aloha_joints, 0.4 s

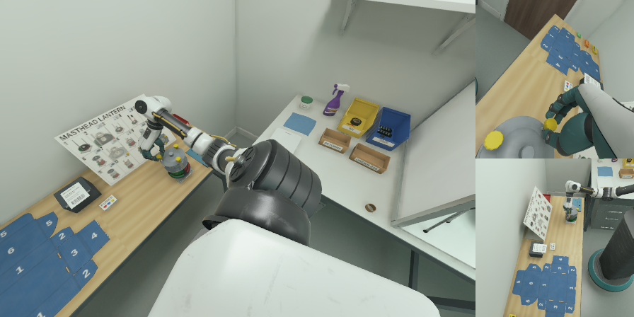R joints 32 30 78 64 -100 -65, 505 -339 985, -2 1 -100, 34 94 1, 14, tips 16 31 124, 25 61 126, 7 60 125, -10 43 56, -22 42 51. Torso joints 460. Base. Head -69 54. Camera 19 -73 1553, 21 -55 -81, -93 -37 0
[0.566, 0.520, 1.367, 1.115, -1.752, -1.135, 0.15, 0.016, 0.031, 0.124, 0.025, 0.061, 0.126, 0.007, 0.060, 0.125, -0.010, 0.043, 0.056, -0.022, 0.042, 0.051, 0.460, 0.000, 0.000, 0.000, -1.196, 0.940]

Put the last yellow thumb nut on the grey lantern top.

[0.561, 0.511, 1.346, 1.103, -1.736, -1.156, 0.00, 0.017, 0.044, 0.120, 0.023, 0.053, 0.123, 0.006, 0.054, 0.122, -0.010, 0.044, 0.055, -0.021, 0.041, 0.052, 0.460, 0.000, 0.000, 0.000, -1.195, 0.940]
